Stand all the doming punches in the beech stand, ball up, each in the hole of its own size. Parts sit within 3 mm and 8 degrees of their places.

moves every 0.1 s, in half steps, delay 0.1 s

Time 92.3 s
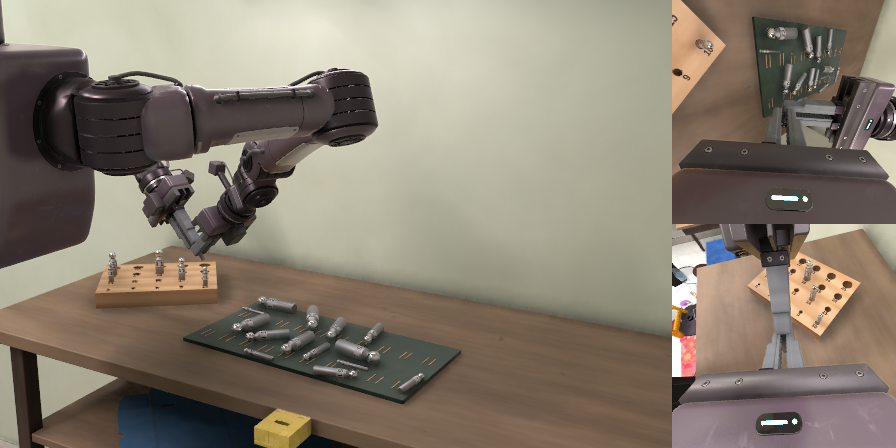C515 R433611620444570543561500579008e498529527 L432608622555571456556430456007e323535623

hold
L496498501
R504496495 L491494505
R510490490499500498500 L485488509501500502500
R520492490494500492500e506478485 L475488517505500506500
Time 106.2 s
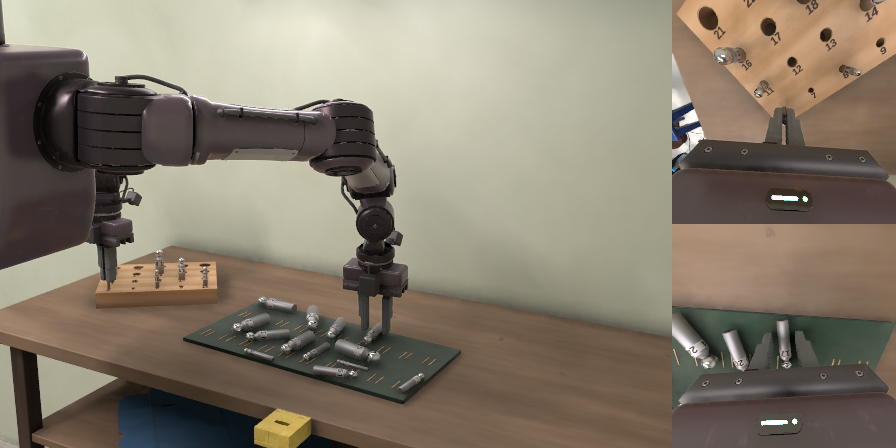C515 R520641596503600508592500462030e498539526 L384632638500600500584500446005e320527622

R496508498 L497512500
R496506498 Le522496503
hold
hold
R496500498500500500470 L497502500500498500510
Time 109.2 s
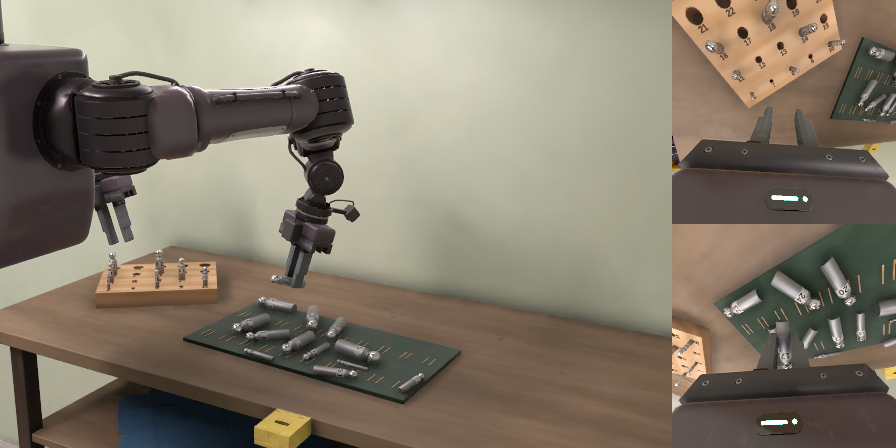C515 R477622608472596496555513418016e489530541 L394610634530595492587470462030e303524617

R403480528490532520500e485502514 L521470488491488479500
R403482528489532519500 L520470490491488479500
R404482529489532519500 L520470490493488478500
R404482529489532519500 L520470490493490478500
R404480529489532519500 L520474490493490478500
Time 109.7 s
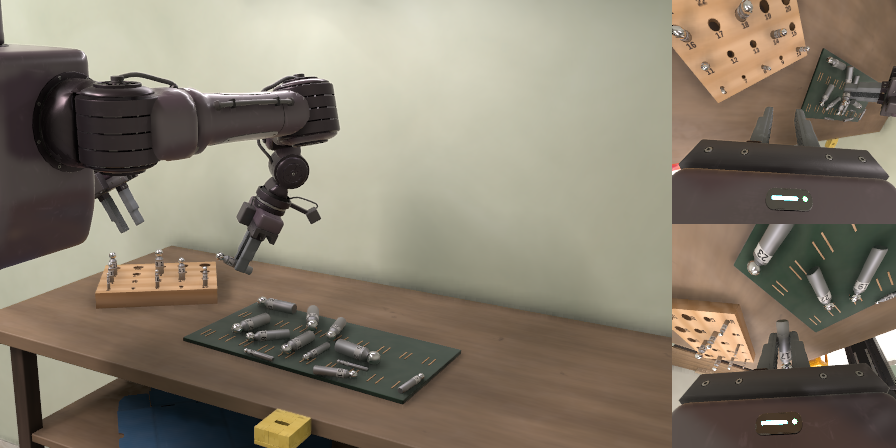C515 R451617617454589498525511404016e485534546 L401601631550586490583450475030e295526613

R404480529490532520500 L521478491493488478500
R407480530490532520500 L522492493491488479500
R410482527491530517500 L522506496492490481500
R427486524493524513500 L516510498495492484500
R450490517495516509500 L509508498497494490500
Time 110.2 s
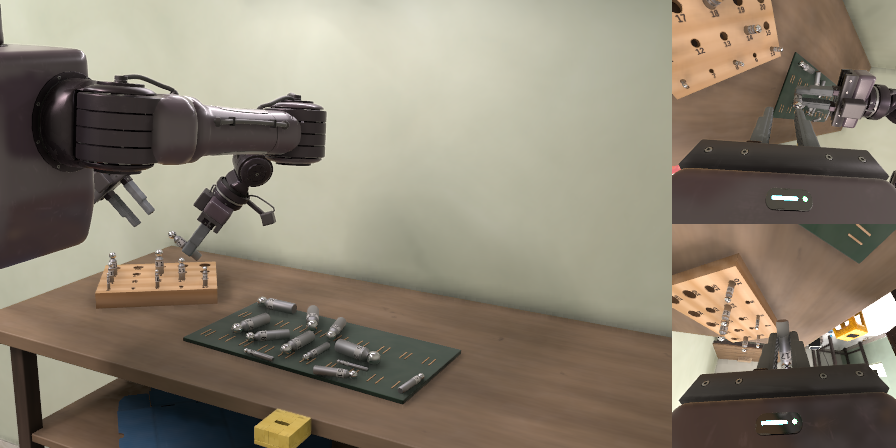C515 R425611625440579506494503400016e481542549 L407597629566574490573433487030e290530610

R473494508496508505500
R491498502500502503500
hold
R499502498
hold
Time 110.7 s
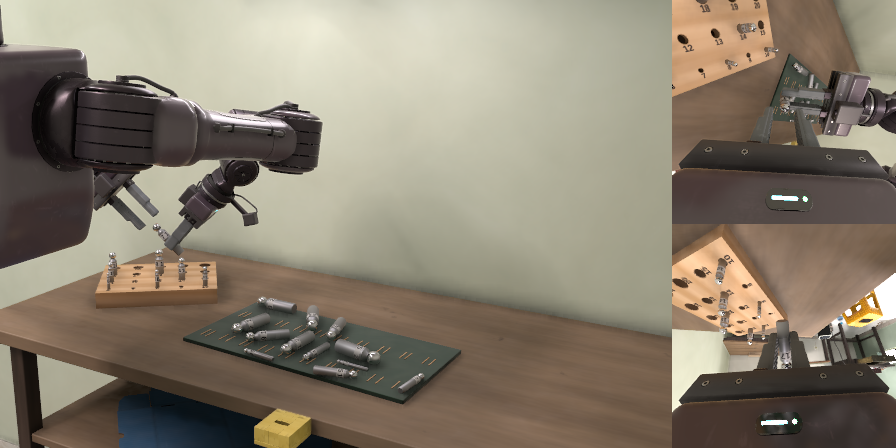C515 R419610628436576509486500401016e479544550 L409598629570571491570429490030e289532610

hold
L503510498
L515518496
R499500498 L526528495e541500526
L532534495
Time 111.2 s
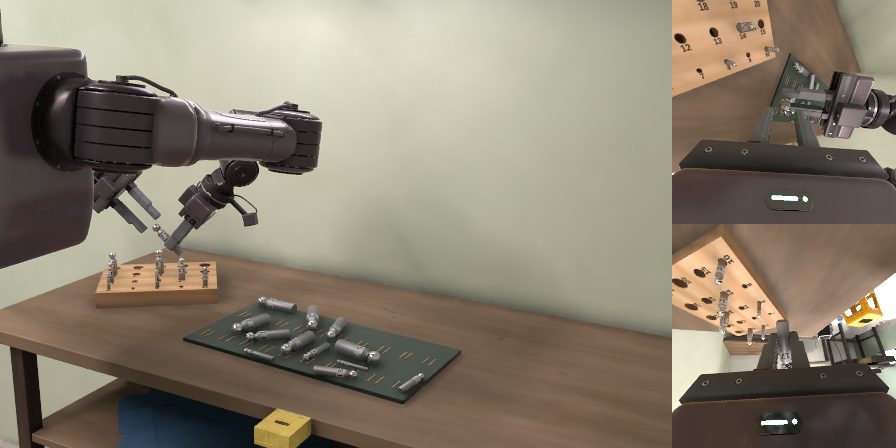C515 R419610627436576509486500401016e479545550 L411600628570571490570430490030e291532611

L525530496
L515520496
L505510496
hold
hold
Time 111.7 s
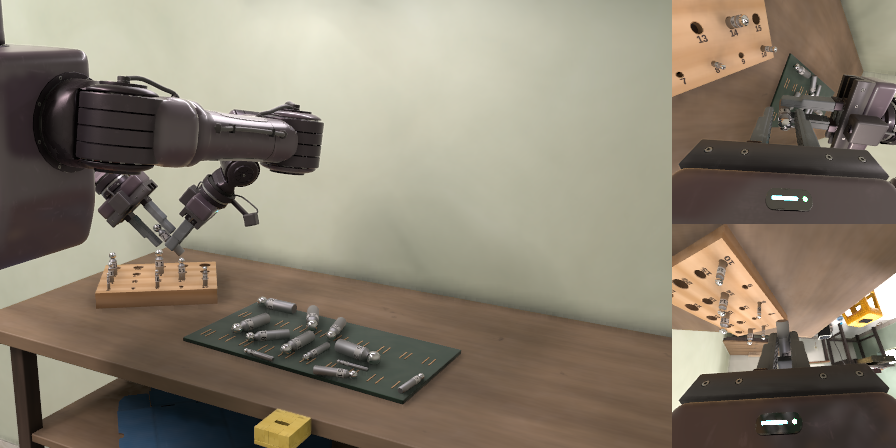C515 R419610627436576509486500401016e480545550 L417606628570571490570430490030e297534615

L497502500499500498470
hold
hold
hold
hold
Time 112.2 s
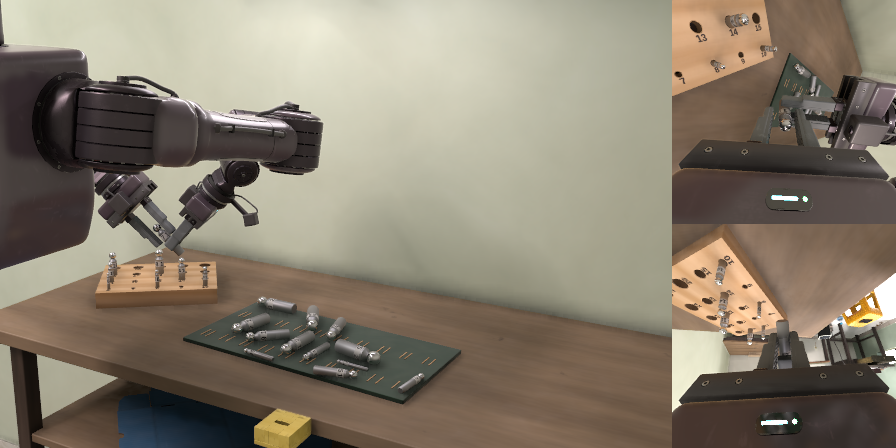C515 R419610627436576509486500401016e480545550 L417607628570570490570429490024e297534615

hold
R497500500500500500521
hold
hold
hold
hold
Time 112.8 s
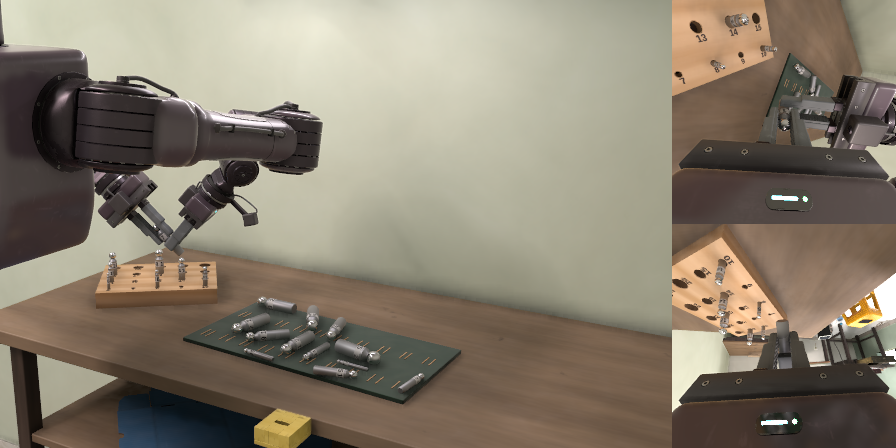C515 R419610628436577509487500401019e479545550 L417607628570571490570429490016e297534615

hold
R499500498 L496498501
R503496498 L488492501
R510488497 L479484506501502502500
R528486496498504494500 L470484516503504510500
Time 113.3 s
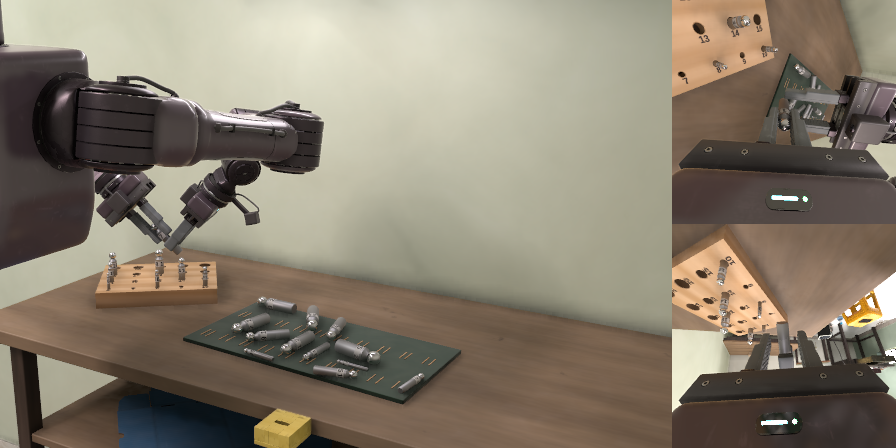C515 R420609627436576509486500401037e480544550 L416606628570571490570429490016e296534614

R548492496496506488500 L462488530505504519500
R563508496494508482500 L463498544505506526500
R574524498493512478500 L463510554507508532500
R580532498492514473500 L464516558508508537500
R582532497491514472500e503478498 L464514558510508538500
